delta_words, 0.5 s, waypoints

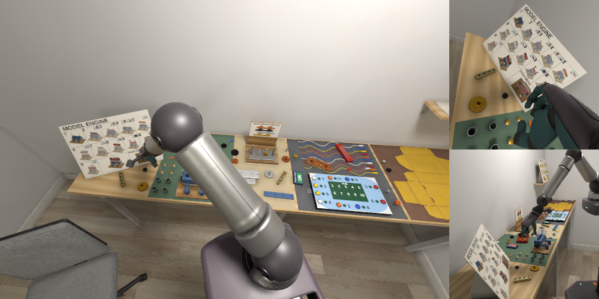R -351 712 496, -2 100 1, -73 -2 69, 14, tips 17 26 106, 17 68 108, 6 44 74, -10 40 66, -21 39 60. Base. Camera 879, 0 78 63, 100 0 0

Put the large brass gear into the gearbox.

R left 81 down 89 near 38 cw 1 open 1t500500500i500500500m500500500r500500500l500500500 B500500500
